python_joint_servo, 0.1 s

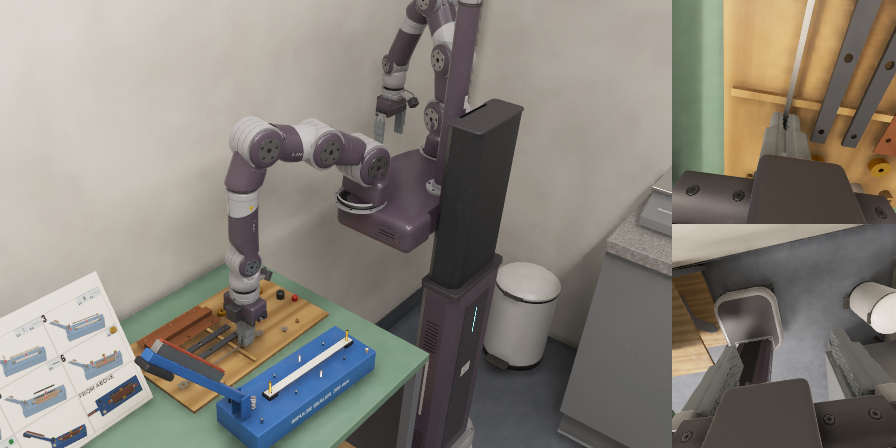R joints 20 3 20 129 0 28 -20, 304 -278 253, 0 0 -100, 0 -100 0, 94. L joints 79 62 0 117 -2 1 13, 126 516 34, 0 -1 -100, 100 0 0, 4. Torso joints 786. Base. Camera -810 1409 1127, 52 -68 -51, -77 -63 5
right.servo_j([0.357, 0.060, 0.348, 2.255, 0.001, 0.480, -0.357])
right.gripper.move(0.094)
left.servo_j([1.372, 1.078, 0.008, 2.044, -0.032, 0.018, 0.234])
left.gripper.move(0.004)
torso.move(0.786)
base.move(0.000, 0.000, 0.000)

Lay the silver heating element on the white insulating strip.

right.servo_j([0.358, 0.059, 0.348, 2.256, 0.001, 0.480, -0.359])
left.servo_j([1.428, 0.996, 0.014, 2.121, -0.058, 0.017, 0.195])
left.gripper.move(0.006)
